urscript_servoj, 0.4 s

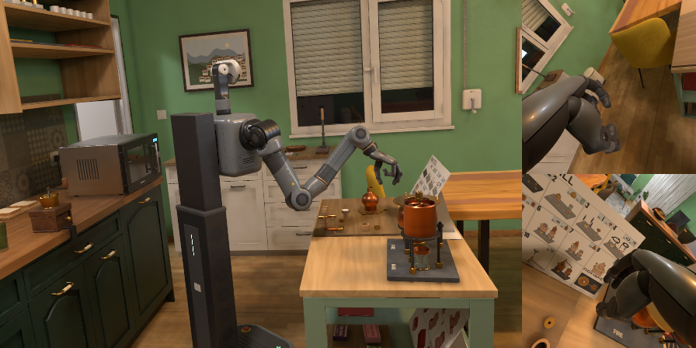R joints 11 14 26 118 -12 -101 28, 449 -519 1010, 0 -1 -100, 56 -83 1, 37, tips 17 20 123, 26 73 125, 6 73 125, -13 40 67. L joints 10 38 10 126 39 -97 13, 521 351 1056, 0 0 -100, -100 9 0, 17, tips 17 -23 108, 26 -69 109, 6 -44 75, -13 -40 67. Torso joints 699. Base. Camera -1165 -1654 1464, 63 75 -20, 75 -65 -8
servoj([0.1876, 0.2487, 0.4524, 2.0549, -0.2071, -1.7647, 0.4812]) # right
rq_move(158) # right
set_thumb([0.017, 0.020, 0.123]) # right
set_index([0.026, 0.073, 0.125]) # right
set_middle([0.006, 0.073, 0.125]) # right
set_ring([-0.013, 0.040, 0.067]) # right
servoj([0.1803, 0.6547, 0.1705, 2.1995, 0.6864, -1.6941, 0.2315]) # left
rq_move(210) # left
set_thumb([0.017, -0.023, 0.108]) # left
set_index([0.026, -0.069, 0.109]) # left
set_middle([0.006, -0.044, 0.075]) # left
set_ring([-0.013, -0.040, 0.067]) # left
set_torso([0.699])
set_base([0.000, 0.000, 0.0000])

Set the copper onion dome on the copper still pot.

servoj([0.2347, 0.2248, 0.2218, 1.9519, -0.2764, -1.7360, 0.6651]) # right
servoj([0.1817, 0.6549, 0.1708, 2.1999, 0.6872, -1.6956, 0.2323]) # left
set_ring([-0.013, -0.040, 0.066]) # left
